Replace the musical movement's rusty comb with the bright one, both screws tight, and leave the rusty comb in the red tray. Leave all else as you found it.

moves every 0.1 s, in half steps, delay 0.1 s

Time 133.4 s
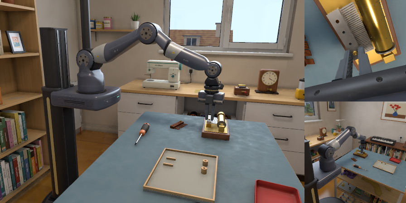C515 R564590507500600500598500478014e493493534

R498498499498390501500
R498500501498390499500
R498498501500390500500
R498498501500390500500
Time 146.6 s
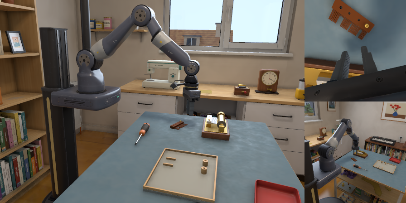C515 R543592529500600500462500592026e486473544

R487520512500438500500
R490512509500460500500
R493506504499480498500
hold
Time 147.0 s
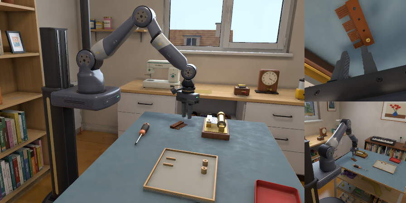C515 R541597531500600500428500569026e486474545

R498498499500500500500
hold
R496500501500500500491
R484506509
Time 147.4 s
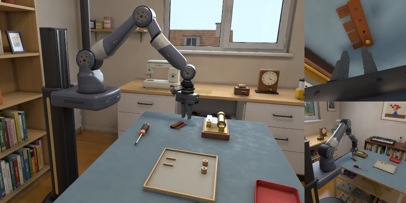C515 R541597531500600500427500568026e486474545

R473512516
R469516517
R473518514
R482518509
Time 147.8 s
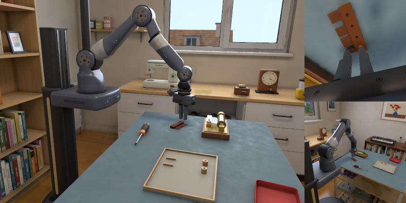C515 R536600534500600500427500568017e486473546

R493518504
hold
R499502498
R498498499500500500483
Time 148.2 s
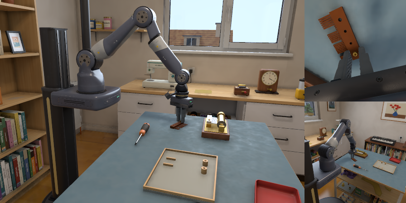C515 R534603535500600500427500568017e487475546

hold
hold
hold
hold
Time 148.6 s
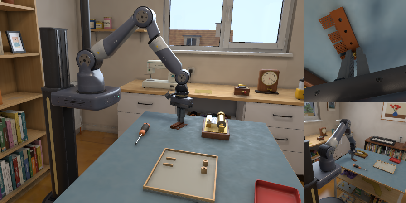C515 R534603535500600500427500568008e487475546

hold
R498488501
R498474501
R498464501500498500500
R501458498500492500500
R520452490500464500500
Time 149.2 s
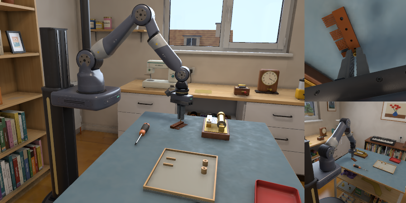C515 R534597535500600500426500567008e484470547

R539452483500434500500
R551460480500416500500
R556468477500408500500
R556474477500404500500
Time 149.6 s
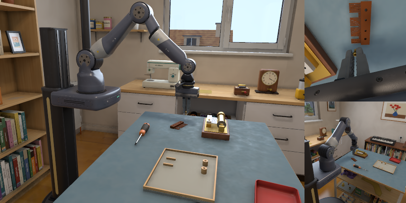C515 R544588531500600500403500522008e485472546

R556478477499404498500
R556480477499404498500
R554482477499404498500
R550488478499410498500
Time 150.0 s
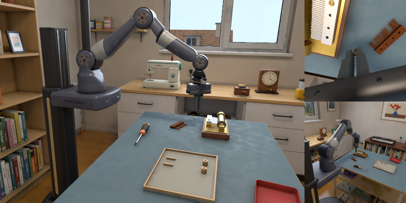C515 R557584526499600501413500452008e489479544

R545492482499420498500
R536496486499438498500
R522500490499458498500
R509500495499480498500
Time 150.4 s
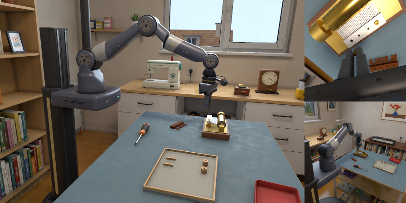C515 R566582523500600500449500414008e493486542

hold
hold
R498498499
R499500498
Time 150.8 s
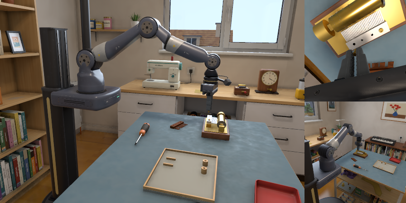C515 R567583522500600500454500411008e493486542

R501506498
R503512497
R505514497
R506512498
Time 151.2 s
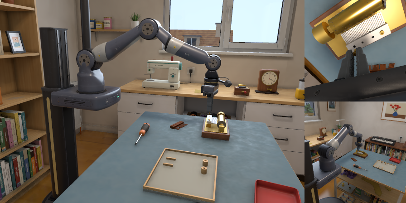C515 R568585522500600500454500411008e494489542

R502512499
R497510503
R495508503
R496506501
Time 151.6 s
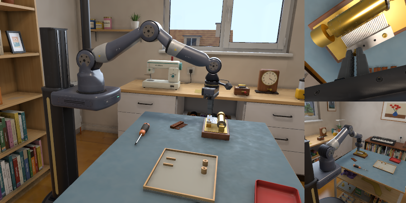C515 R568587522500600500454500411008e495490542

hold
hold
hold
R498502501
R498508499
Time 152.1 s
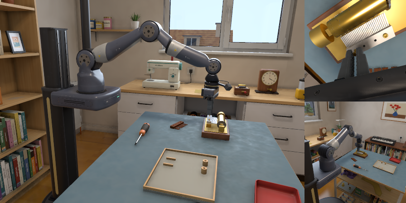C515 R568588522500600500454500411008e495491542

R498510499
R499510498498506501500
R500504500500546500500
R498500501500588500500
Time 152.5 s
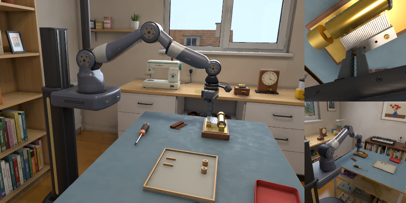C515 R568590522500600500448500414008e496492542

R498500499500606500500
R498500499500610500500
R498500499500610500500
R498500499502610499500
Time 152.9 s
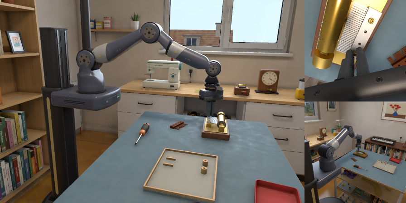C515 R568591522500600500403500477008e496492542

R498500499502610499500
R498500499500612500500
R498500499501610502500
R498500499502610501500
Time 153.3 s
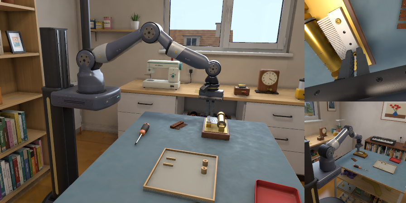C515 R568591522500600500418500557008e496492542

R498500499502610499500
R498500499500610500500
R498500499500610500500
R498500499502612499500
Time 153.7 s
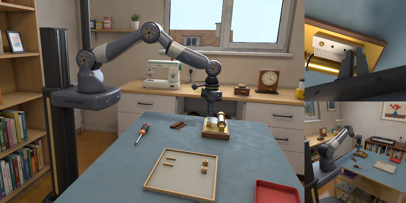C515 R568591522500600500487500599008e496492542

R498500501502610499500
R498500501502610499500
R498500501502610499500
R498500499502612499500
